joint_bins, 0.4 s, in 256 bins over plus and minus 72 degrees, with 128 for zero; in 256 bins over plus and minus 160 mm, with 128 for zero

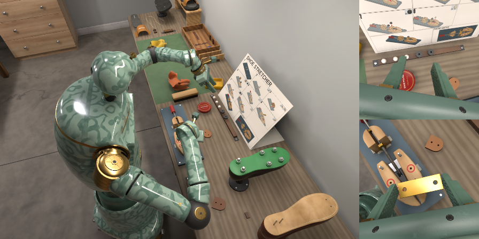R joints 78 33 -70 130 93 -93 -135, 414 -9 122, 18 49 -85, 96 -29 4, 77. L joints 79 55 -54 119 93 -101 -109, 570 239 192, 56 -15 -81, -26 -97 -1, 45. Torso joints 230. Base. Camera 292 -664 1015, 7 66 -75, 99 -15 -4

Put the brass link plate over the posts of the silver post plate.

118 107 126 110 130 136 92 156 128 128 128 128 128 128 128 104 129 128 128 128
